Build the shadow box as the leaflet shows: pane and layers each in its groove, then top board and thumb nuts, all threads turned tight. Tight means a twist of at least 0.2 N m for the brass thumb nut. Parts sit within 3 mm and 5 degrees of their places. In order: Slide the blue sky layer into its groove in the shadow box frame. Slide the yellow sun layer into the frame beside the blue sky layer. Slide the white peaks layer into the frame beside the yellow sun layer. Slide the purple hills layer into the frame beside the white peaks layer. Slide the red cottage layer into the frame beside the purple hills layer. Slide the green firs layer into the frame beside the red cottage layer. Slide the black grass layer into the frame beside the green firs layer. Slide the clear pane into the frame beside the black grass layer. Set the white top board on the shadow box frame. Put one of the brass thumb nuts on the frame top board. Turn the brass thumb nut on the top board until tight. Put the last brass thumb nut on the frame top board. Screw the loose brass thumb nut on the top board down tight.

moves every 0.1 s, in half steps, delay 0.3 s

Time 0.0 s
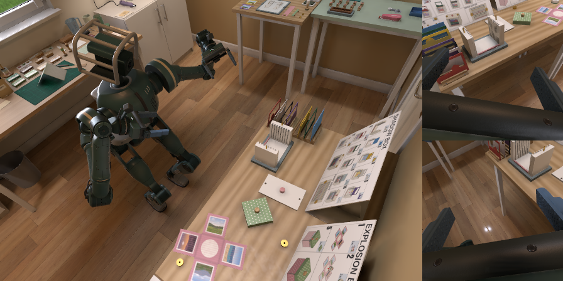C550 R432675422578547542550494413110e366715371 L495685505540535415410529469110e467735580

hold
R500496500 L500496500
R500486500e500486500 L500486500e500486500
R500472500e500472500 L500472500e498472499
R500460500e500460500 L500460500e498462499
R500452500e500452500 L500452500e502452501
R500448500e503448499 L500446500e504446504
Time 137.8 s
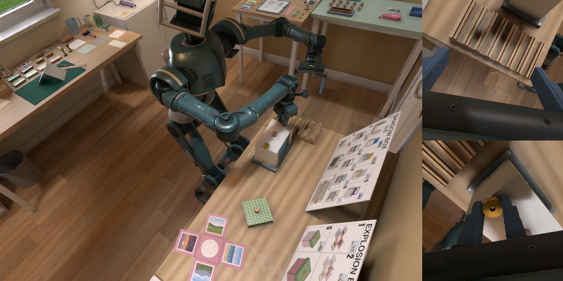C550 R554719449501600500523500403025e494669404 L587711486481582446406501534110e572681584

R498502499499608502500
R499502502499610502500
R499502502500608500500
R499502502500608500500
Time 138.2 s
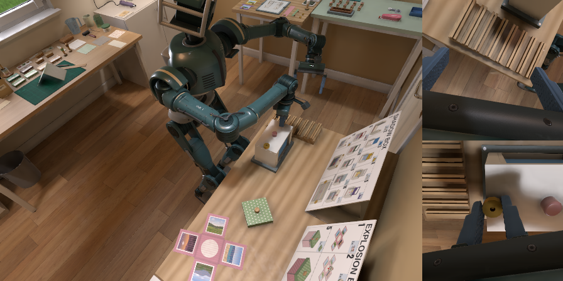C550 R554719449501600500445501417025e494670404 L587711486481582446406501534110e572681584

R499502502500608500500
R499502502500608500500
R499502502500608500500
R499502502500602500500
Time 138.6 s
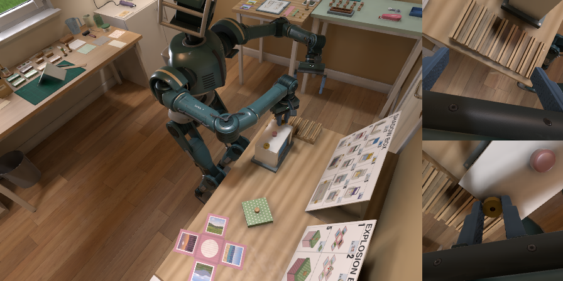C550 R554719449501600500401501484025e494670404 L587711485481582446406501534110e572681584

R500502500500564500500
hold
hold
R500502500500500500500
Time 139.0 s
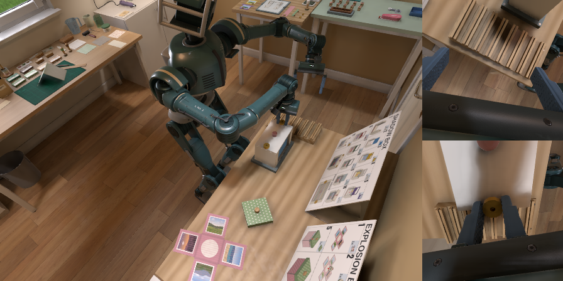C550 R554719449501600500417501556025e494671404 L587711486481582446406501534110e572681584

hold
R500502500500498500510
R502500501500490500500
R502498501500474500500
R502498501500440500500
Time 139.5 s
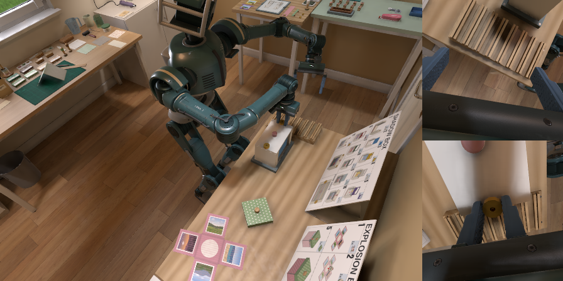C550 R554719449500600500419500559025e494671404 L587711486481582446406501534110e572681584

R500500500500410500500
R500500500500396500500
R500500500500392500500
R500500500500392500500
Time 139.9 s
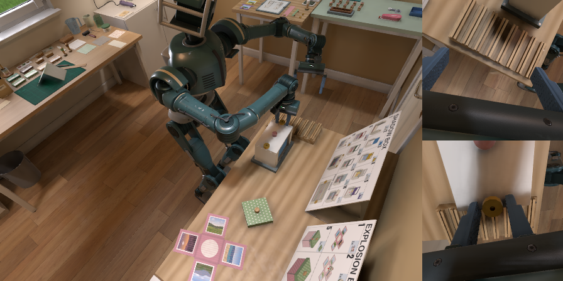C550 R554719449500600500405500530035e495671404 L587711486481582446406501534110e572681584

R500500500500392500500
R500500500500392500500
R500500500500392500500
R500500500500392500500
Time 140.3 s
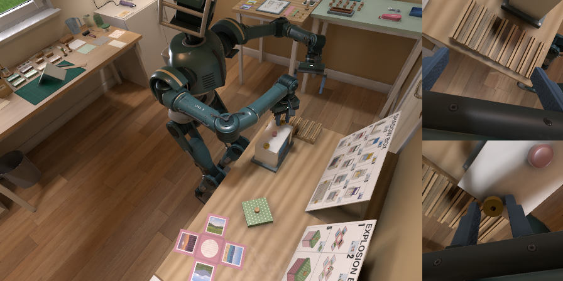C550 R554719449500600500413500452035e495670404 L587711486481582446406501534110e572681584

R500500500500392500500
R500500500500392500500
R501500498500392500500
R501498498500392500500
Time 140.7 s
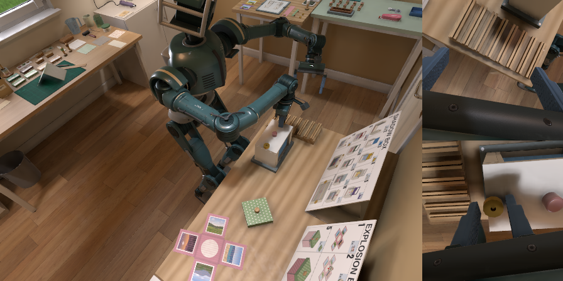C550 R554719449501600500476500403035e494669404 L587711486481582446406501534110e572681584

R500500500499392502500
R500500500499392502500
R500500500502392501500
R500500500502392501500
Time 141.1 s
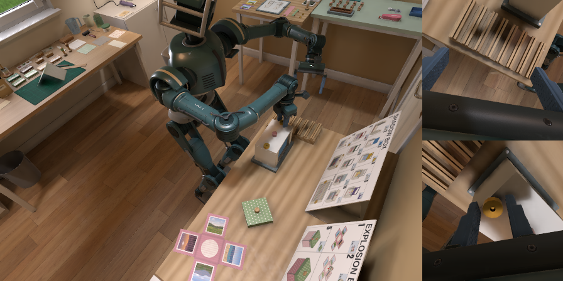C550 R555719449501600500554499416035e495668404 L587711486481582446406501534110e572681584

R500500500500392500500
R500500500500392500500
R500500500500390500500
R500500500500392500500
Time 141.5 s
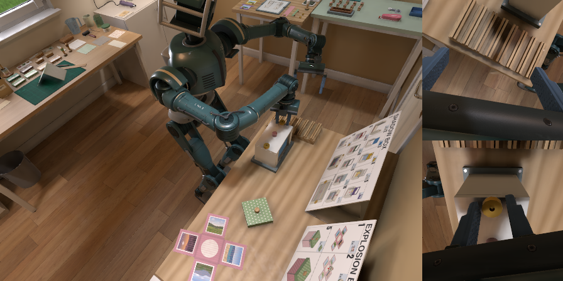C550 R555719449500600500598500482035e495668404 L587711485481582446406501534110e572681584

R500500500500392500500
R500500500502392501500
R500500500499392502500
R500500500500392500500
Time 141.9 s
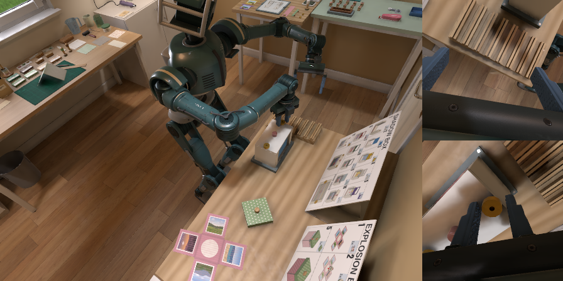C550 R554719449501600500580500560035e494667404 L587711486481582446406501534110e572681584

R499500502500392500500
R500500500500392500500
R500500500500400500484
hold
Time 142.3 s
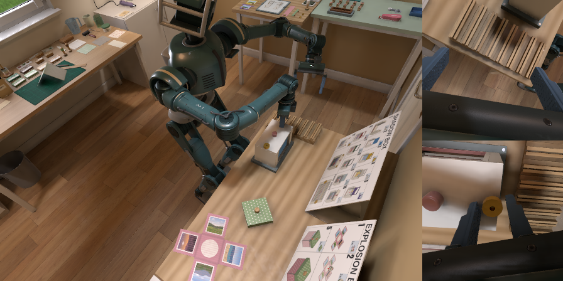C550 R554719449501600500511500599035e494667404 L587711486481582446406501534110e572681584

R500500500500502500500
R500500500500554500500
R500500500500592500500
R500500500500606500493
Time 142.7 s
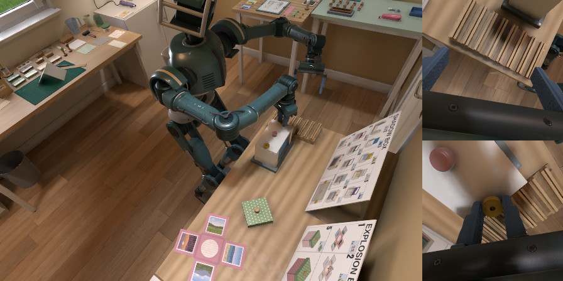C550 R554719449501600500459500591025e494667404 L587711486481582446406501534110e572681584

R500500500500608500500
R500500500500608500504
R500500500500608500500
R500500500500608500500
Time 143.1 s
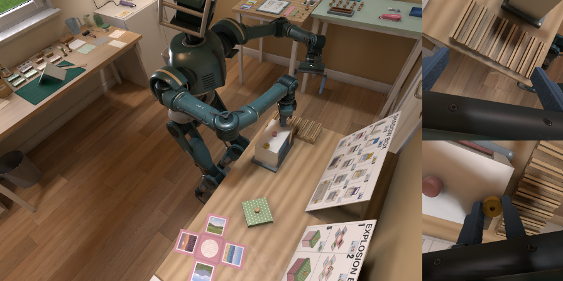C550 R554719449501600500524500597025e494667404 L587711486481582446406501534110e572681584

R500500500500608500500
R500500500500608500500
R500500500500610500500
R502500501500608500500
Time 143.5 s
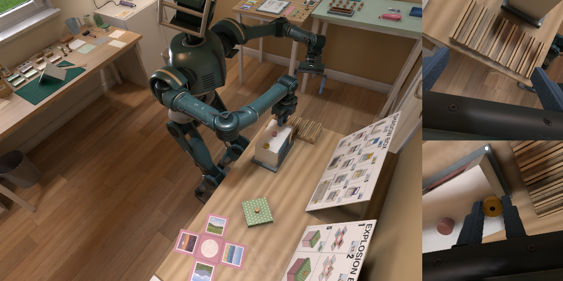C550 R554719449501600500587499549025e494668404 L587711486481582446406501534110e572681584

R502500501500608500500
R499500502500608500500
R499500502500608500500
R500500500500608500500
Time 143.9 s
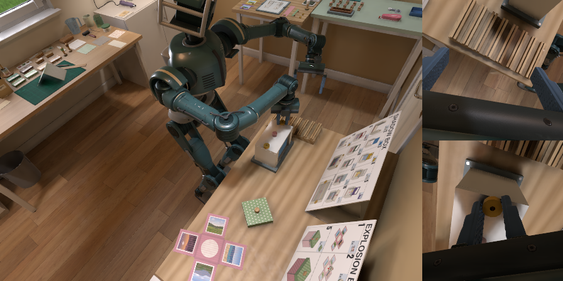C550 R554719449501600500595500469025e494668404 L587711486481582446406501534110e572681584

R500500500500608500500
R500500500500608500500
R500500500500608500500
R500500500500610500500
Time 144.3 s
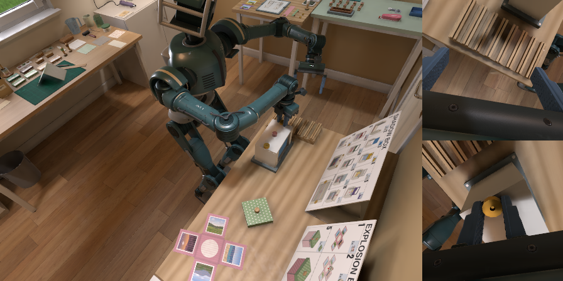C550 R554719449501600500542500409025e494669404 L587711486481582446406501534110e572681584

R500500500500608500500
R500500500500608500500
R500500500500608500500
R500500500500608500500
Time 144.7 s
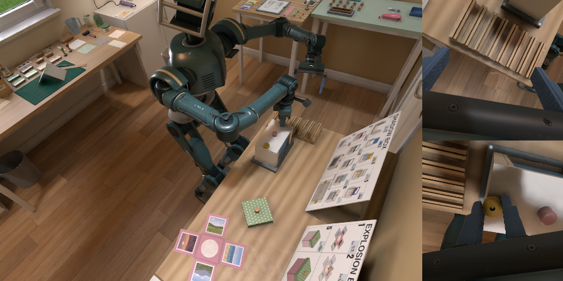C550 R554719449501600500462500407025e494669404 L587711486481582446406501534110e572681584

R500500500500610500500
R500500500500608500500
R500500500500608500500
R500502500500608500500
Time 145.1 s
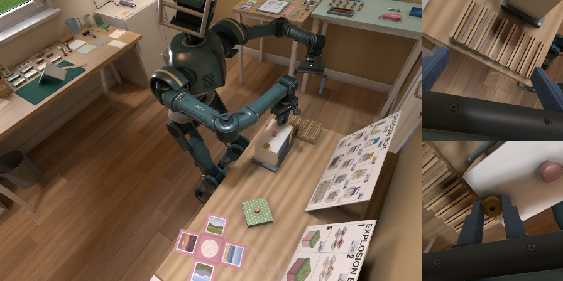C550 R554719449501600500407501464025e494670404 L587711486481582446406501534110e572681584

R500502500500600500500
R500500500500564500500
hold
hold
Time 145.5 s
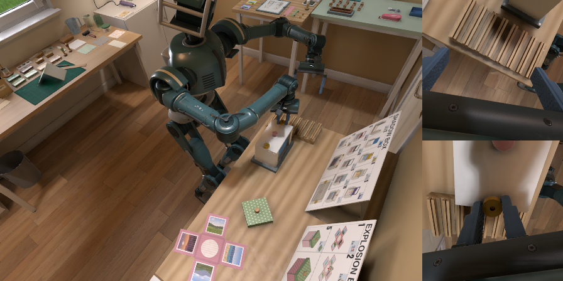C550 R555719449501600500410501543025e494671404 L587711486481582446406501534110e572681584

hold
R498500499500490500510
R498500499500476500500
R498500499500442500500
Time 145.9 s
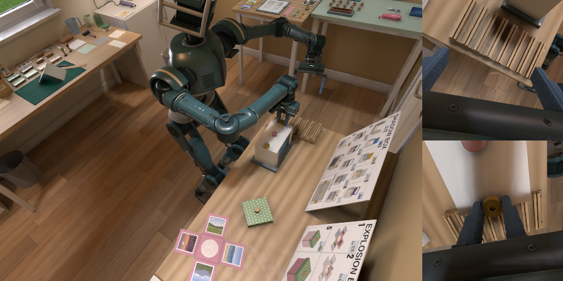C550 R555719449501600500419501559025e494671404 L587711486481582446406501534110e572681584

R500500500500408500500
R500500500500394500500
R500500500500392500500
R500500500500392500500
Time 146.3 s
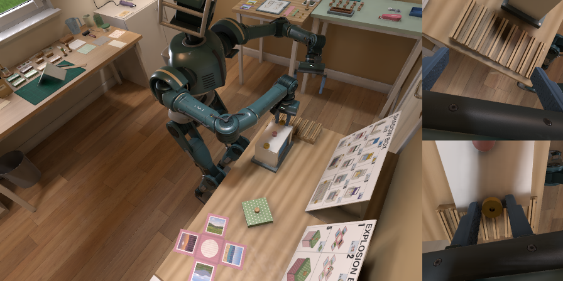C550 R554719449501600500405501530035e494670404 L587711486481582446406501534110e572681584

R500500500500392500500
R500500500500392500500
R500500500500392500500
R500500500500392500500
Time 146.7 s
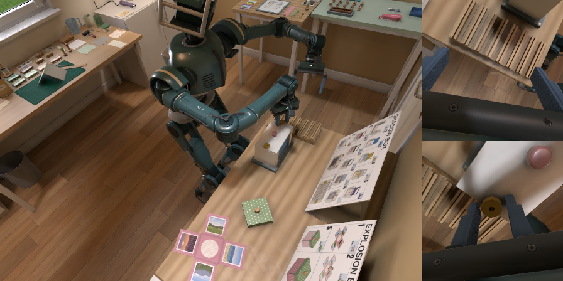C550 R554719449501600500413501451035e494670404 L587711486481582446406501534110e572681584

R500500500500392500500
R500500500500392500500
R500500500500392500500
R500500500500392500500
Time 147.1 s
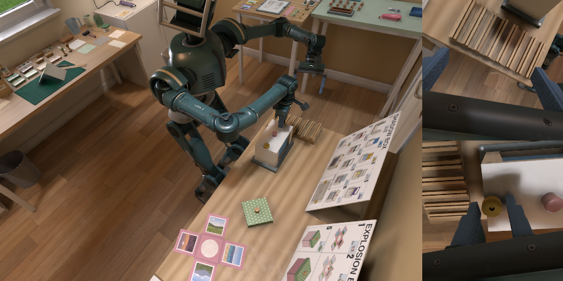C550 R554719449500600500476500403035e494669404 L587711486481582446406501534110e572681584

R500500500500392500500
R500500500500392500500
R500500500500392500500
R500500500500392500500
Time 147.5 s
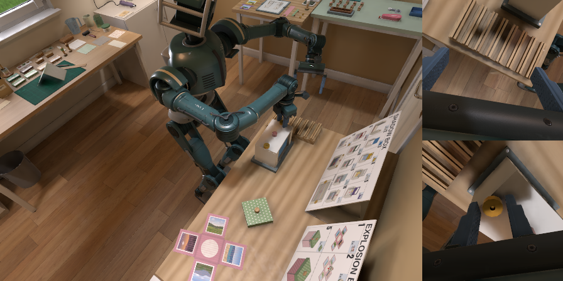C550 R554719449501600500555500416035e494668404 L587711486481582446406501534110e572681584

R500500500500392500500
R500500500501392503500
R500500500501392503500
R500500500500392500500
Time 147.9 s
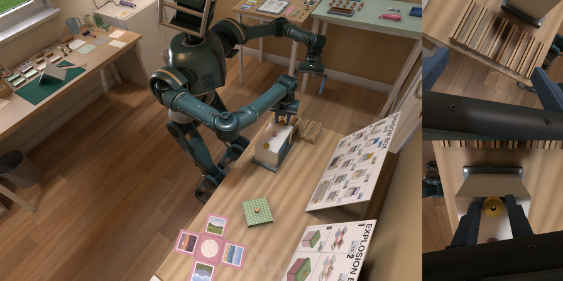C550 R554719449501600500599499483035e494668404 L587711486481582446406501534110e572681584

R500500500501392498500
R500500500500392500500
R500500500500392500500
R502500501500392500500
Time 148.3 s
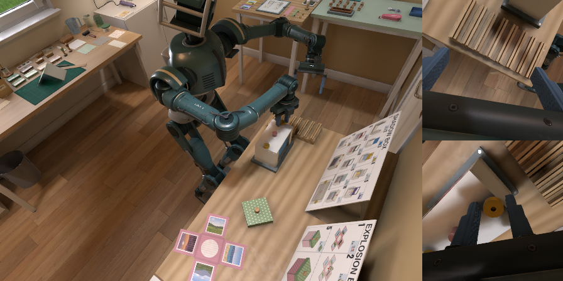C550 R554719449500600500580500560035e494668404 L587711486481582446406501534110e572681584

R500500500500394500500
R500500500499392502500
R501500498499400502484
hold
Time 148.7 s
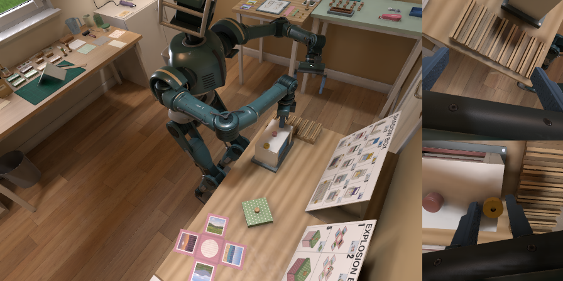C550 R554719449501600500510500599035e494667404 L587711486481582446406501534110e572681584

R500500500500502500500
R500500500500554500500
R500500500500592500500
R500500500500606500494
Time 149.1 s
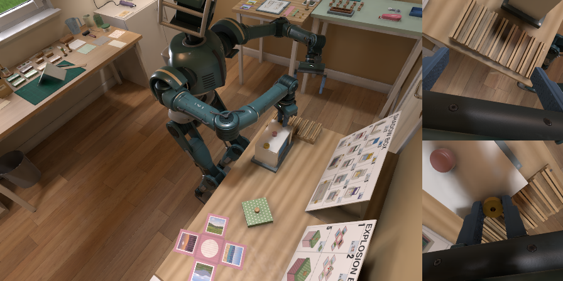C550 R554719449500600500459500591024e494667404 L587711486481582446406501534110e572681584

R500500500498608499500
R500500500498608499500
R498500499498608499500
R498500499498610499500
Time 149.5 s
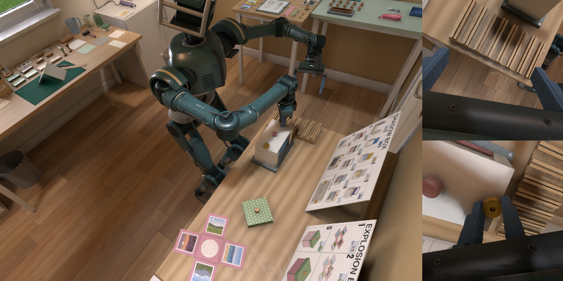C550 R554719449500600500524500597023e494667404 L587711486481582446406501534110e572681584

R498500499500610500500
R498500499500608500500
R501500498498608499500
R501500498498608499500
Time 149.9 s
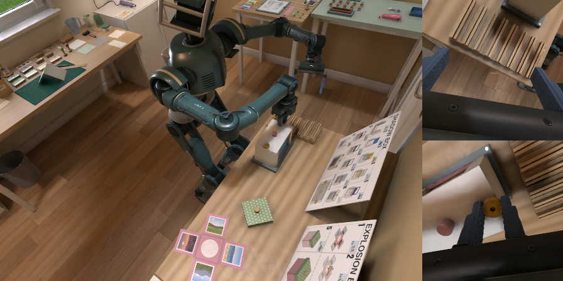C550 R554719449500600500588500548023e494668404 L587711486481582446406501534110e572681584

R500500500500608500500
R498500499500608500500
R498500499500608500500
R498500499500608500500
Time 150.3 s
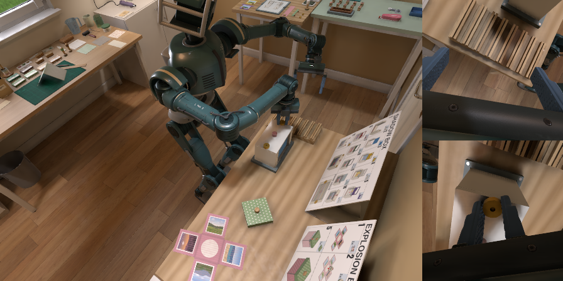C550 R554719449500600500595500469023e494668404 L587711486481582446406501534110e572681584

R500500500500608500500
R500500500500608500500
R498500499500608500500
R498500499500610500500
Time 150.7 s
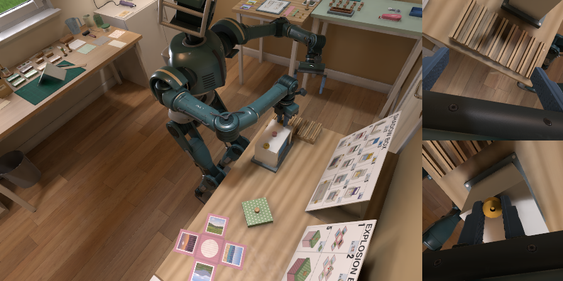C550 R554719449500600500542500409023e494669404 L587711486481582446406501534110e572681584

R500500500500608500500
R500500500500608500500
R499500502500608500500
R499500502499608502500
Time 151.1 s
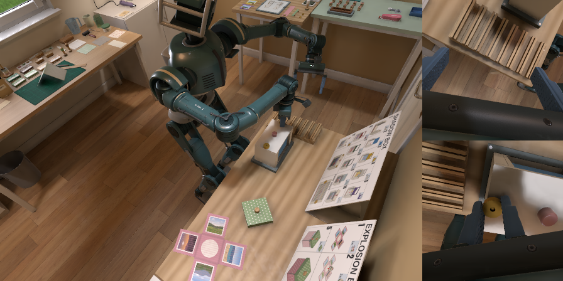C550 R554719449501600500462501408023e494669404 L587711486481582446406501534110e572681584

R499500502499608502500
R499500502500608500500
R499500502500608500500
R499500502500610500500
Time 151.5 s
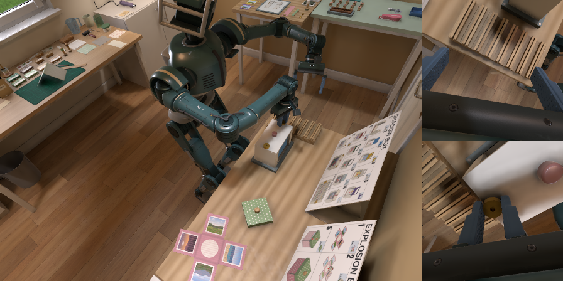C550 R554719448501600500407501464023e494670404 L587711485481582447406501534110e572681584

R499500502500602500500
R500500500499562502500
R502500501499522502500
hold
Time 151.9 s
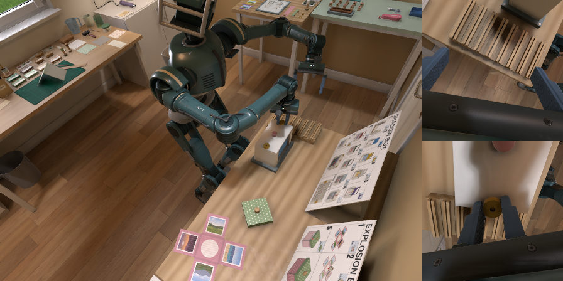C550 R554719448501600500410501544023e494671404 L587711485481582447406501534110e572681584

R500500500500500500500
hold
hold
R500500500500490500512
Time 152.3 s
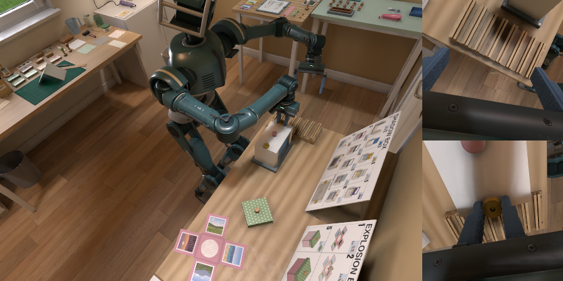C550 R554719449500600500420500560023e494671404 L587711486481582446406501534110e572681584

R499498502500474500500
R500498500500442500500
R500500500500414500500
R500502500500400500500
R500500500500398500500
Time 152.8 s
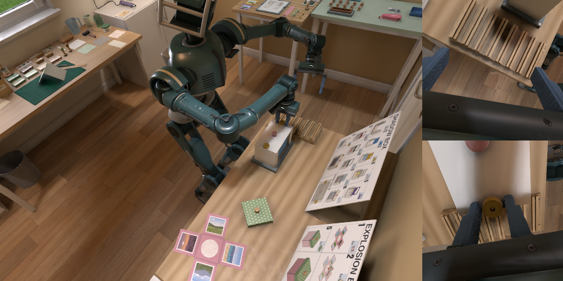C550 R554719449500600500412500547035e494670404 L587711486481582446406501534110e572681584

R500500500500398500500
R500500500500398500500
R500500500500398500500
R500500500500398500500
